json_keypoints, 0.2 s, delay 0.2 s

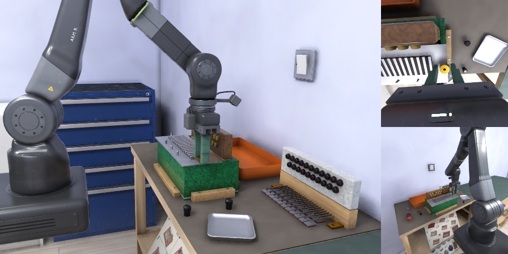R 456 -123 114, 0 0 -100, 4 -100 0, 32. Base. Camera 161 -893 387, 32 92 -23, 95 -32 1
{"arm": {"points": [455.9, -123.2, 234.4, 454.4, -97.1, 114.4, 456.7, -148.9, 114.3]}, "base": [0.0, 0.0, 0.000]}

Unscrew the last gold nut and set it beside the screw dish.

{"arm": {"points": [455.8, -123.8, 234.6, 475.9, -107.6, 114.6, 434.9, -139.2, 114.6]}}
